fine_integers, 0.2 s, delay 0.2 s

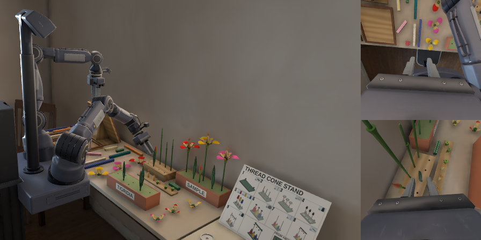R 631 -45 133, 26 -62 -74, -92 -38 0, 30. L 403 189 436, -1 0 -100, 0 -100 0, 32. Base. Camera -552 -1445 925, 68 67 -30, 72 -69 8
63147,-4500,13287,21706,-14563,8331,3018,40266,18922,43551,-31404,0,82,3184,0,0,0

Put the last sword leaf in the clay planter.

64191,-6582,10687,21708,-14545,8323,3018,40284,18901,43547,-31387,-3,80,3184,7,-6,-1
